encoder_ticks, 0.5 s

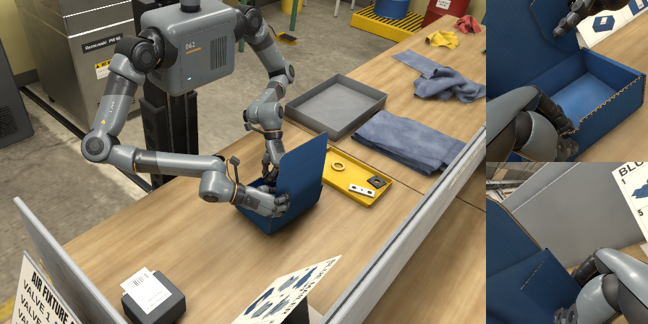R joints 11 46 -32 110 62 -20 57, 580 -88 979, 7 93 -37, 100 -8 -1, 6, tips 16 31 123, 24 52 125, 6 54 125, -13 57 121. L joints 12 38 -56 124 8 -67 65, 431 6 888, -10 -24 -97, -98 18 6, 0, tips 17 -40 123, 24 -54 124, 6 -53 125, -13 -50 121. Torso joints 734. Base. Camera 1053 -775 1804, -52 55 -65, 69 72 5
2169,2570,1679,3304,2757,1822,2697,6,16,31,123,24,52,125,6,54,125,-13,57,121,2181,2476,1413,3460,2139,1285,2786,0,17,-40,123,24,-54,124,6,-53,125,-13,-50,121,734,0,0,2048

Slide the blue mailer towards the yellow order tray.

2164,2568,1681,3308,2751,1821,2700,0,16,37,121,24,48,123,6,50,123,-14,57,121,2181,2476,1411,3462,2136,1282,2787,0,22,-68,110,23,-40,117,6,-47,122,-13,-45,118,734,-1,0,2045
